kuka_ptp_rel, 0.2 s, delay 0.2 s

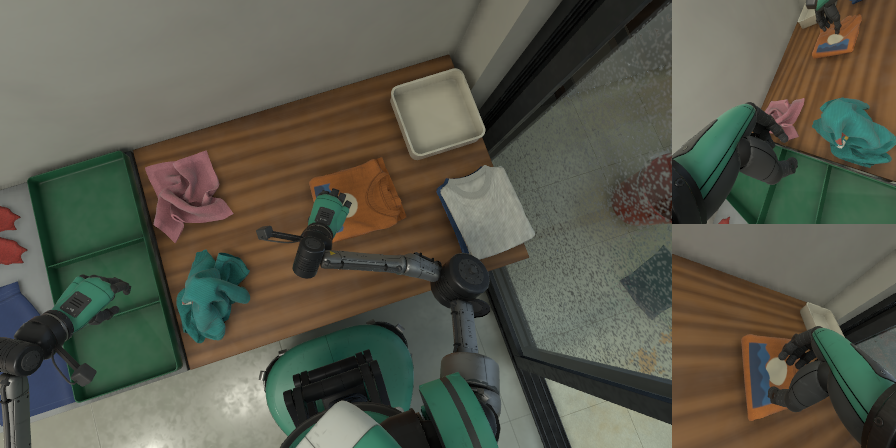R joints 67 28 -61 109 20 -115 87, 538 -112 119, 7 -6 -100, 80 -59 9, 42, tips 15 18 124, 21 75 125, 4 75 125, -12 76 121, -27 78 109. L joints 87 84 -59 106 110 -74 -25, 475 333 249, 0 -1 -100, -68 73 0, 14, tips 15 -26 124, 15 -67 126, 7 -44 75, -10 -40 66, -22 -40 59. Torso joints 204. Base. Camera 341 -74 1164, 16 -5 -99, -32 -95 0

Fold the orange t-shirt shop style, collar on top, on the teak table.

R: PTP_REL {A1 7.00, A2 -1.82, A3 -8.03, A4 -4.46, A5 7.19, A6 0.03, A7 9.20}
R: GRIP(42.0)
L: PTP_REL {A1 0.10, A2 -0.04, A3 0.08, A4 -0.06, A5 0.02, A6 -0.12, A7 0.02}
L: GRIP(14.6)
